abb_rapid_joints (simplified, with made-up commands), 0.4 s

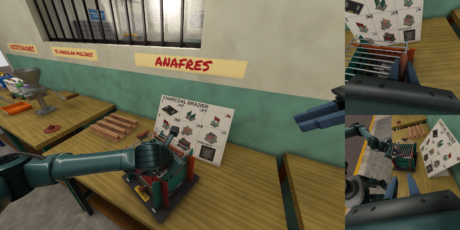R joints 98 96 -72 114 -46 77 -40, 366 -318 458, 33 69 -64, 90 -43 0, 25. L joints 70 24 -86 113 -147 67 42, 482 -42 229, 60 -40 -70, -71 -67 -22, 19. Torso joints 484. Base. Camera 119 -5 635, 86 -5 -52, -5 -100 0
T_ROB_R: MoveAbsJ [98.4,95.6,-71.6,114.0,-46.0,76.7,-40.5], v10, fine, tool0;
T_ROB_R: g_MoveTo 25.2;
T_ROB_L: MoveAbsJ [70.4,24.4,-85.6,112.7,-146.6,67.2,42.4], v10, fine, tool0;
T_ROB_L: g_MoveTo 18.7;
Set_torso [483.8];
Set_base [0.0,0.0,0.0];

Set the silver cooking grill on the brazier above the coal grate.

T_ROB_R: MoveAbsJ [98.4,95.6,-71.6,114.0,-45.9,76.7,-40.5], v10, fine, tool0;
T_ROB_L: MoveAbsJ [68.0,24.0,-87.3,111.6,-150.9,66.1,42.9], v60, fine, tool0;
T_ROB_L: g_MoveTo 0.0;
